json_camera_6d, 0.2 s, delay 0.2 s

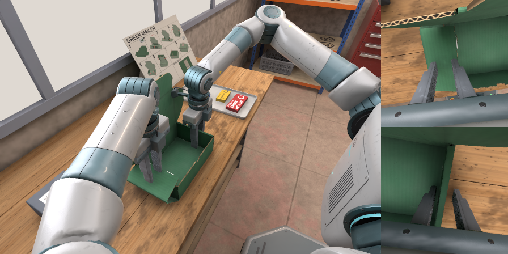R 25 52 832, 0 75 66, 49 -58 65, 34. L -105 128 620, 0 75 67, 50 -58 65, 30. Base. Camera 606, 0 -75 -66
{"right": {"position": [0.025, 0.052, 0.832], "rotation": [-0.869, -0.327, 0.371, 0.494, -0.576, 0.651], "gripper": 0.034}, "left": {"position": [-0.105, 0.128, 0.620], "rotation": [-0.866, -0.333, 0.373, 0.500, -0.578, 0.645], "gripper": 0.030}, "base": [0.000, 0.000, 0.000]}

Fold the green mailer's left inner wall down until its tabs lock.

{"right": {"position": [0.025, 0.054, 0.833], "rotation": [-0.869, -0.326, 0.371, 0.494, -0.579, 0.649], "gripper": 0.034}, "left": {"position": [-0.106, 0.147, 0.633], "rotation": [-0.866, -0.332, 0.372, 0.499, -0.577, 0.647], "gripper": 0.030}, "base": [0.000, 0.000, 0.000]}
